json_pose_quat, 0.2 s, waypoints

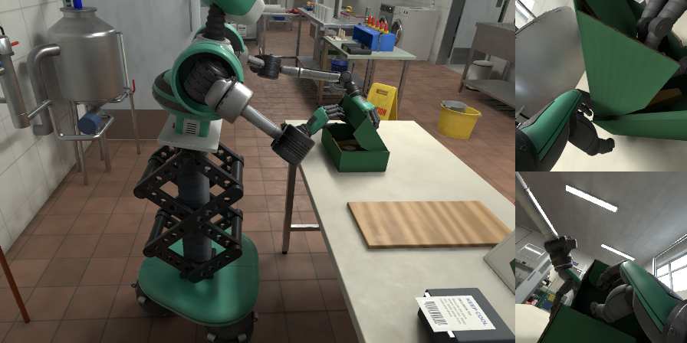R 513 131 902, 91 35 -20, 21 1 98, 34, tips 15 22 125, 21 71 125, 4 71 125, -12 69 121, -27 74 110. L 639 186 835, 10 -18 -98, -52 83 -21, 60, tips 15 -9 124, 21 -83 125, 4 -84 125, -12 -85 121, -27 -87 109. Base. Camera 157 -1189 1402, 4 87 -49, 100 -2 3
{"right": {"position": [0.513, 0.131, 0.902], "rotation": [0.339, 0.460, 0.625, 0.532], "gripper": 0.034, "thumb": [0.015, 0.022, 0.125], "index": [0.021, 0.071, 0.125], "middle": [0.004, 0.071, 0.125], "ring": [-0.012, 0.069, 0.121], "little": [-0.027, 0.074, 0.110]}, "left": {"position": [0.639, 0.186, 0.835], "rotation": [0.024, -0.277, 0.955, -0.103], "gripper": 0.060, "thumb": [0.015, -0.009, 0.124], "index": [0.021, -0.083, 0.125], "middle": [0.004, -0.084, 0.125], "ring": [-0.012, -0.085, 0.121], "little": [-0.027, -0.087, 0.109]}, "base": [0.000, 0.000, 0.000]}

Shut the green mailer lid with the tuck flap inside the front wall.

{"right": {"position": [0.508, 0.131, 0.908], "rotation": [0.343, 0.457, 0.623, 0.535], "gripper": 0.033, "index": [0.021, 0.072, 0.126], "middle": [0.004, 0.071, 0.126], "ring": [-0.012, 0.073, 0.122]}, "left": {"position": [0.637, 0.185, 0.834], "rotation": [0.024, -0.273, 0.956, -0.102], "gripper": 0.059, "index": [0.022, -0.082, 0.125], "little": [-0.027, -0.086, 0.109]}}
